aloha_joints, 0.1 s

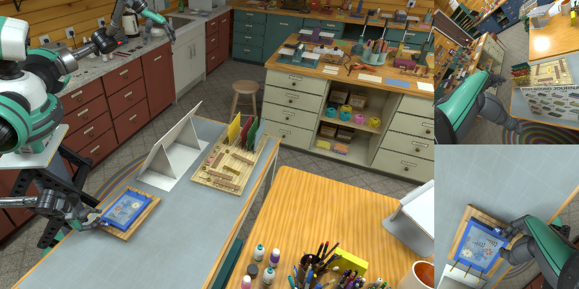R joints -48 15 23 138 44 -73 124, 248 -282 74, 61 65 -46, -24 -41 -88, 20, tips 15 31 124, 24 66 125, 6 65 125, -10 42 60, -22 40 54. L joints 101 43 -50 86 69 -108 33, 506 225 584, 0 0 -100, -100 0 0, 96, tips 15 12 123, 21 -106 124, 4 -106 125, -13 -107 122, -28 -104 102. Torso joints 351. Base. Camera 642 -1019 977, 8 79 -61, 100 -9 1
[1.771, 0.757, -0.875, 1.498, 1.198, -1.880, 0.571, 1.00, 0.015, 0.012, 0.123, 0.021, -0.106, 0.124, 0.004, -0.106, 0.125, -0.013, -0.107, 0.122, -0.028, -0.104, 0.102, -0.840, 0.270, 0.398, 2.404, 0.763, -1.270, 2.159, 0.20, 0.015, 0.031, 0.124, 0.024, 0.066, 0.125, 0.006, 0.065, 0.125, -0.010, 0.042, 0.060, -0.022, 0.040, 0.054, 0.351, 0.000, 0.000, 0.000]

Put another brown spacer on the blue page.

[1.771, 0.755, -0.877, 1.495, 1.196, -1.879, 0.570, 1.00, 0.015, 0.012, 0.123, 0.021, -0.106, 0.124, 0.004, -0.106, 0.125, -0.013, -0.107, 0.122, -0.028, -0.104, 0.102, -0.900, 0.309, 0.539, 2.449, 0.897, -1.304, 2.076, 0.23, 0.015, 0.029, 0.124, 0.024, 0.067, 0.126, 0.007, 0.065, 0.125, -0.010, 0.041, 0.063, -0.021, 0.039, 0.057, 0.351, 0.000, 0.000, 0.000]
